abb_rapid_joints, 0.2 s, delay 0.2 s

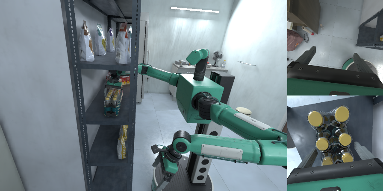R joints 101 28 -90 83 96 -87 -34, 679 -102 1056, 13 10 -99, 99 -1 13, 110. L joints 76 110 -82 129 -98 62 -158, 396 532 949, 39 0 -92, -1 -100 0, 110. Torso joints 595. Base. Camera 515 981 1518, -7 -92 -38, -100 5 6
T_ROB_R: MoveAbsJ [100.8,27.6,-90.4,83.2,95.9,-86.8,-34.0], vmax, fine, tool0;
T_ROB_R: g_MoveTo 109.9;
T_ROB_L: MoveAbsJ [76.2,109.5,-81.9,128.8,-98.3,61.6,-158.2], vmax, fine, tool0;
T_ROB_L: g_MoveTo 110.0;
Set_torso [595.3];
Set_base [0.0,0.0,0.0];

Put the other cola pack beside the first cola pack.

T_ROB_R: MoveAbsJ [99.8,38.6,-87.5,97.1,89.5,-72.8,-28.6], vmax, fine, tool0;
T_ROB_L: MoveAbsJ [76.2,109.5,-81.9,128.7,-98.3,61.7,-158.3], vmax, fine, tool0;
Set_base [0.0,0.1,0.0];
